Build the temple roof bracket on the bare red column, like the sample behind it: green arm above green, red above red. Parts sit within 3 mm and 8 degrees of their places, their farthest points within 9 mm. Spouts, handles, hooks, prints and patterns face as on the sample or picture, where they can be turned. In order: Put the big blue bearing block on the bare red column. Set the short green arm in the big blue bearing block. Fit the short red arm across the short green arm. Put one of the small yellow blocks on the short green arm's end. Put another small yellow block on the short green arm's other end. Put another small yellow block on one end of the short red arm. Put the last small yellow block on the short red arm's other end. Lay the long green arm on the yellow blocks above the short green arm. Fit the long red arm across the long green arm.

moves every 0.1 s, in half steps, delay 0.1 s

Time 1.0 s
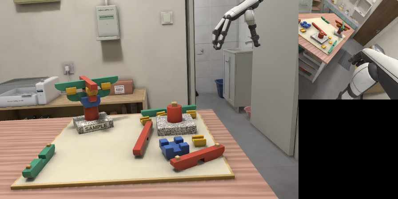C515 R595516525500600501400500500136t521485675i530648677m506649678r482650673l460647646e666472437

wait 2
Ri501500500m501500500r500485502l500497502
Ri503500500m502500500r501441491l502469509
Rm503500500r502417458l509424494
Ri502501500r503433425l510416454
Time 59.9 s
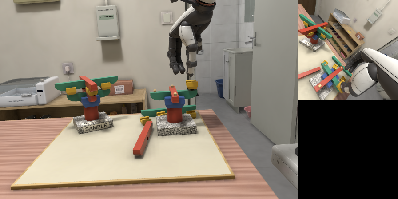C515 R526528453500600500460500592045t521533677i533600678m509600678r486558592l470556583e645472438

R485498517498462502500
R487500517498462502500
R487498517501462504500
R487498517501462504500
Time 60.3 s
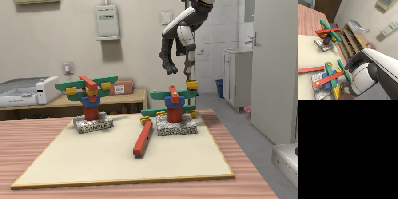C515 R523528456501600500435501576045t521533677i533600678m509600678r486557594l469555584e650473437

R487500517498462502500
R485500517498462502500
R485498517501464504500
R485498517501464504500
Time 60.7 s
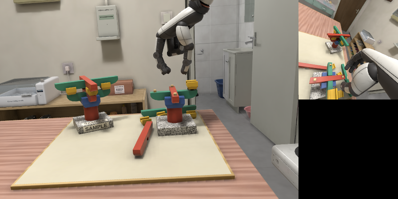C515 R520528460501600500416501554046t521533677i533600678m509600678r486557594l469555584e652473435

R487500517498464502500
R487500518498462502500
R487500518500462502500
R487500518500464502500
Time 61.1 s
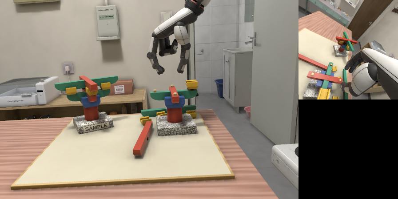C515 R516528463500600500404500528046t521533677i533600678m509600678r486557594l469555584e649473433

R487500517498464500500
R487504518498462500500
R485508519500462502500
R487524517500464500500
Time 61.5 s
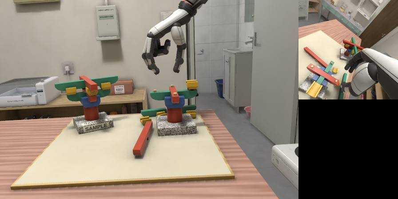C515 R513528467500600500400500499046t521533677i533600678m509600678r486557594l469555584e642472434

R487542517498464500500
R487564518498464500500
R489578516500466500500
R492586514500472500500
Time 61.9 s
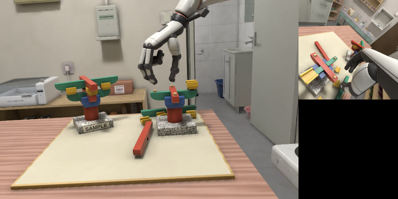C515 R510539470501600500404501471046t521533677i533600678m509600678r486557594l469555584e633472438

R496584511500480500500
R499578506500490502500
R500564502500496502500
R502546500
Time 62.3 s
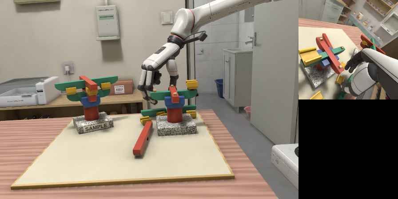C515 R509557472500600500409500459046t521533677i533600678m509600678r486557594l469555584e625472442

R502526500
R504512499
hold
hold
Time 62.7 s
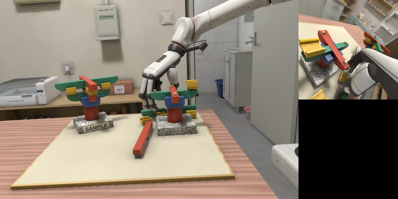C515 R509562472500600500409500459046t521533677i533600678m509600678r486557594l469555584e624473443

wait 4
R500498498
hold
hold
hold
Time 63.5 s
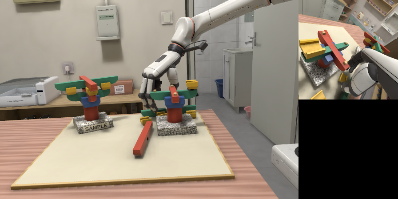C515 R508562472500600500409500459046t521533677i533600678m509600678r486557594l469555584e624473443

R502514500
R502528500
R502534502
R504530501t500503500i500497500m500497500
